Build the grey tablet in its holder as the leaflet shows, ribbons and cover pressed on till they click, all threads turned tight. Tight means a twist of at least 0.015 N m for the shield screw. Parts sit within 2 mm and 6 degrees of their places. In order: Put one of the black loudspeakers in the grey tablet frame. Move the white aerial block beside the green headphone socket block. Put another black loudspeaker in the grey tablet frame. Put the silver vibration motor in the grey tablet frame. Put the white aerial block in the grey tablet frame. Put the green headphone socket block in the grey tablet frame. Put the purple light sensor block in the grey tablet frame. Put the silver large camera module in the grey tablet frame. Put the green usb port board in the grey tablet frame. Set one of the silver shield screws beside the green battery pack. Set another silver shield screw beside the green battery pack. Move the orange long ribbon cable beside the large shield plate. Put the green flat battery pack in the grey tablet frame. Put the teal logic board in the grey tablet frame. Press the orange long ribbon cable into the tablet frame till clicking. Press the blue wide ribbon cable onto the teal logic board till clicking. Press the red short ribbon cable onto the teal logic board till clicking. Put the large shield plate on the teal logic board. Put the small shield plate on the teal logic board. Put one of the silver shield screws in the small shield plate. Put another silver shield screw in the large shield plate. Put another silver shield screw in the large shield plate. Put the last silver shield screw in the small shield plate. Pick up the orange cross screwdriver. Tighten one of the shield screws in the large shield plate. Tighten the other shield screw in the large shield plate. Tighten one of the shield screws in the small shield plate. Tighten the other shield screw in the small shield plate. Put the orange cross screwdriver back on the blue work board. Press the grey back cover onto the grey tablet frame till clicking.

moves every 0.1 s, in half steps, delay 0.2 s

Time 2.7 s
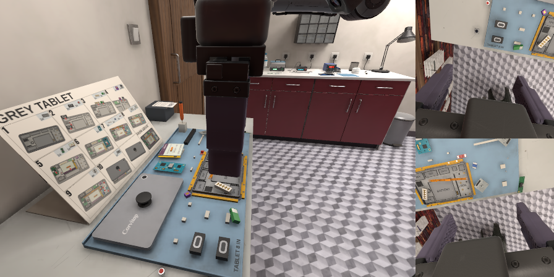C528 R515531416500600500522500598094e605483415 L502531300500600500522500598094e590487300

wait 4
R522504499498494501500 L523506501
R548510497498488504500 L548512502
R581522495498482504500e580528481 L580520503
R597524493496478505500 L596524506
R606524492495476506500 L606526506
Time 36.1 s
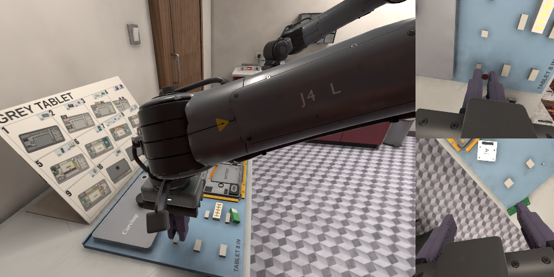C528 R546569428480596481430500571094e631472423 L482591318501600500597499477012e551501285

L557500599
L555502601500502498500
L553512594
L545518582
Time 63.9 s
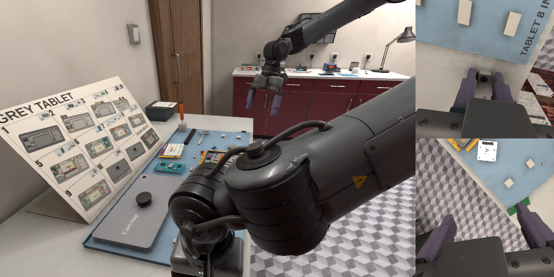C528 R546569428480596481430500571094e631472423 L495601292500600499598500482027e572501294

hold
hold
hold
L500500500500500500496
hold
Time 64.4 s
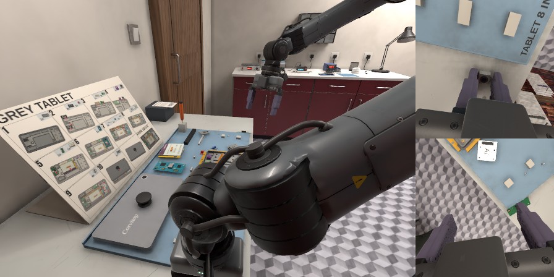C528 R546569428480596481430500571094e631472423 L495601292500600499598500482023e572501294

L500500500500500500496
hold
L500500500500500500496
hold
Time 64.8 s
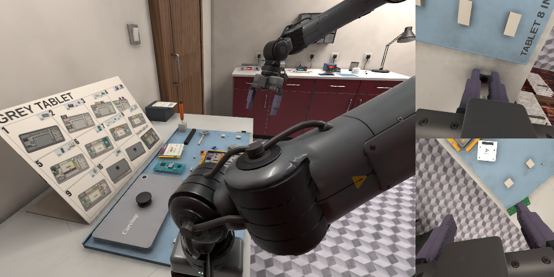C528 R546569428480596481430500571094e631472423 L495601292500600499598500482016e572501294

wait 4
Le496496482
Le493494470
L500492498e496494476
L500478500
L500468502
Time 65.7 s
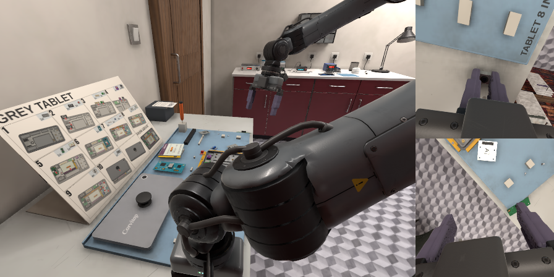C528 R546569428480596481430500571094e631472423 L495600292500600499598500482016e571500291

L500468504
L502468518
L502468548
L503474578
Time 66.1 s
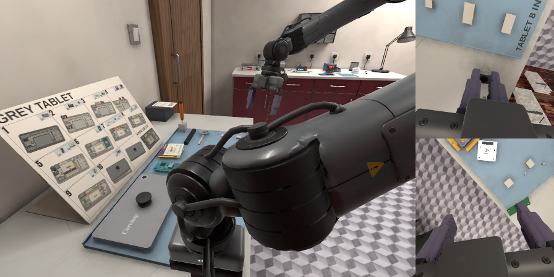C528 R546569428480596481430500571094e631472423 L495594293500600499598500482016e573500291

L503488598
L503496606498502500500
L504498610
L504500610500502500500
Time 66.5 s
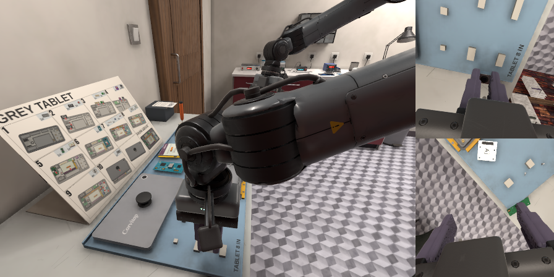C528 R546569428480596481430500571094e631472423 L495589311500600499598500482016e575500294

L504500612
L504500612500502498500
L504500610
L502500610500502500500
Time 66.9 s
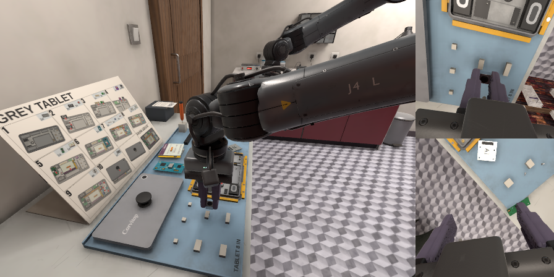C528 R546569428480596481430500571094e631472423 L497589336500600498598500481016e570501294

L504500610500502500500
L504500610
L504500612500502500500
L504500610
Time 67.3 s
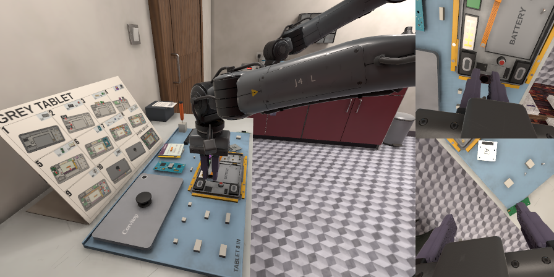C528 R546569428480596481430500571094e631472423 L497589360500600497598499479016e559504301

L504500610500502498500
L503504606
L505514600500502500500
L503524580
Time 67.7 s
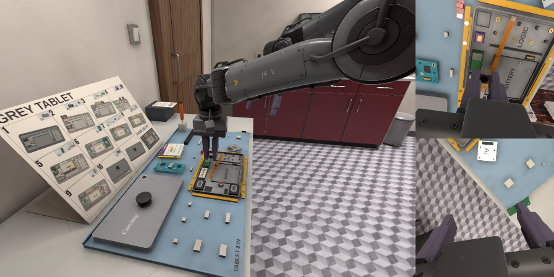C528 R546569428480596481430500571094e631472423 L498590385501600497598498478016e549505315

L501524556
L501518532500500500500
L501508512
hold
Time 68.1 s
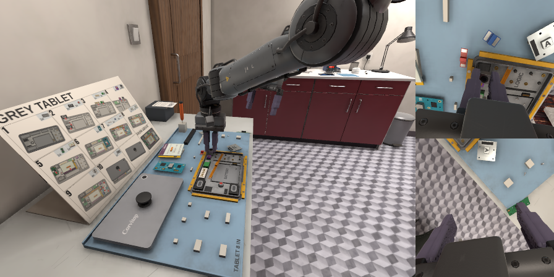C528 R546569428480596481430500571094e631472423 L499594400501600496597498477016e541502330

hold
hold
L500506500508500499500
L500512500512500497500e520506494
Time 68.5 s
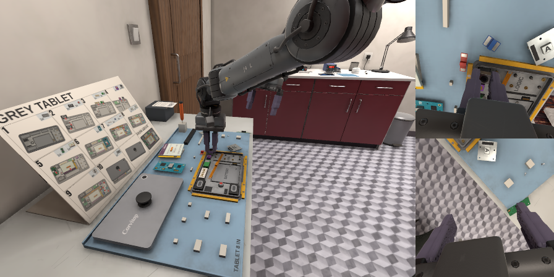C528 R546569428480596481430500571094e631472423 L499595401501600496597498477016e540501332

L500512496508500497500e514504499
L500508502
hold
L500504500
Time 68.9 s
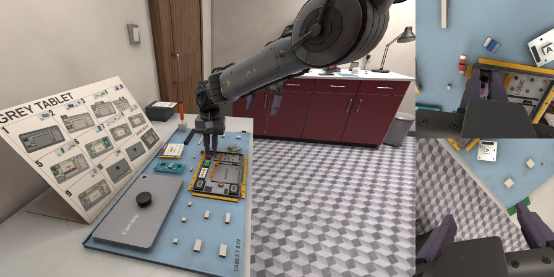C528 R546569428480596481430500571094e631472423 L499597401502600502597498477016e542502332

hold
hold
L500502500500500500510
L500502500500500500505
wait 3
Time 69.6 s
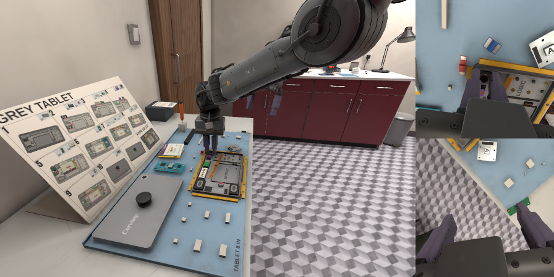C528 R546569428480596481430500571094e631472423 L499597401502600502597499477016e542502332

hold
hold
hold
R493512515498494498460 L498486500
R487526531496486498460 L498472496502498502540
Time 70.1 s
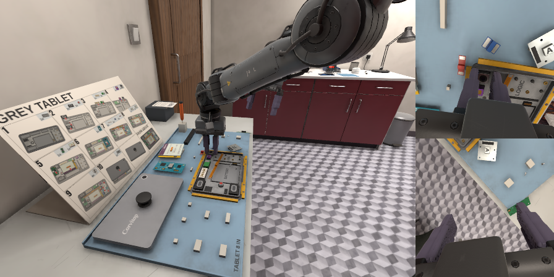C528 R546569428480596481430500571094e631472423 L499597401502600502597498477021e542502332

R478542550494476499460 L505472486502494502540
R475556562492470497500 L517478466502490502540
R470562573492468497460 L533482437504482502540
R472558571490468497463 L544480412506472503540
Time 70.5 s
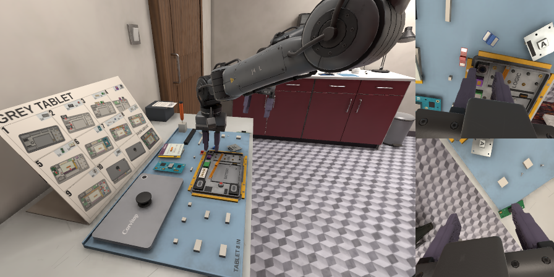C528 R543576436484596475421503561073e626480432 L500592399501600503598500480034e545503328

R481546554492474497500 L551476397509468505538
R485530539494482499500 L551472395509468505500
R494516519 L553472395508468503500
R497504506500498500500e492504499 L551472397508468503500
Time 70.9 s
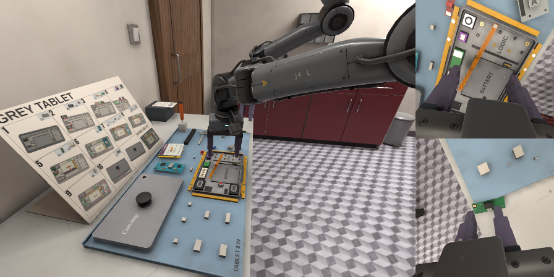C528 R538588450493594467410508542029e610491452 L509587380497600509600503501080e561505309

R502500498 L553472395510468503500e609452434
L551472395510468503500e616440449
L551472397510468501500e611432464
L549472397510468501500e604426473
